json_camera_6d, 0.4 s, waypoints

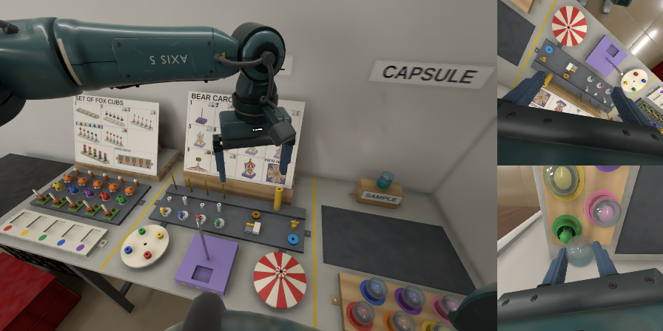R 533 340 431, 11 76 64, -2 -64 76, 41. L 10 11 404, 0 77 64, -98 11 -13, 110. Base. Head -10 40. Camera 629, 0 -77 -64
{"right": {"position": [0.533, 0.340, 0.431], "rotation": [-0.994, 0.097, 0.056, -0.020, -0.645, 0.764], "gripper": 0.041}, "left": {"position": [0.010, 0.011, 0.404], "rotation": [0.174, 0.632, -0.755, -0.985, 0.111, -0.133], "gripper": 0.110}, "base": [0.000, 0.000, 0.000], "head": [-0.174, 0.698]}

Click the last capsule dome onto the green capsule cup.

{"right": {"position": [0.522, 0.361, 0.418], "rotation": [-0.994, 0.096, 0.055, -0.019, -0.642, 0.767], "gripper": 0.033}, "left": {"position": [0.010, 0.011, 0.404], "rotation": [0.174, 0.633, -0.755, -0.985, 0.112, -0.133], "gripper": 0.110}, "base": [0.000, 0.000, 0.000], "head": [-0.176, 0.698]}
